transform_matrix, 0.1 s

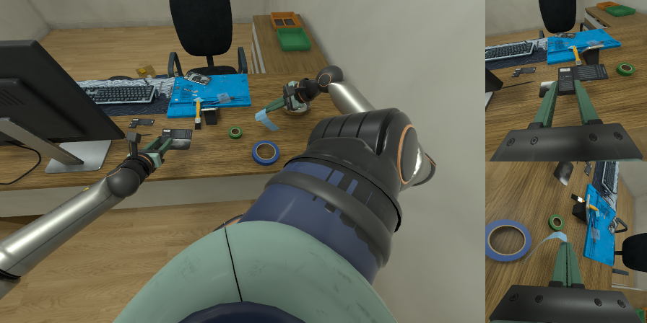R 332 -474 156, 67 20 -72, 70 -50 51, 0. L 521 -137 135, 57 -67 -48, -77 -64 -2, 33. Camera 84 -51 598, 33 -38 -86, -76 -65 0
right matrix: 0.251 0.703 0.666 0.332 0.844 -0.495 0.204 -0.474 0.473 0.511 -0.718 0.156; gripper: 0.000
left matrix: 0.294 -0.767 0.571 0.521 -0.375 -0.642 -0.669 -0.137 0.879 -0.017 -0.476 0.135; gripper: 0.033

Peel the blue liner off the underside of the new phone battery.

right matrix: 0.369 0.631 0.683 0.324 0.841 -0.539 0.043 -0.515 0.395 0.558 -0.730 0.158
left matrix: 0.402 -0.670 0.624 0.520 -0.357 -0.742 -0.567 -0.119 0.843 0.005 -0.537 0.110; gripper: 0.000
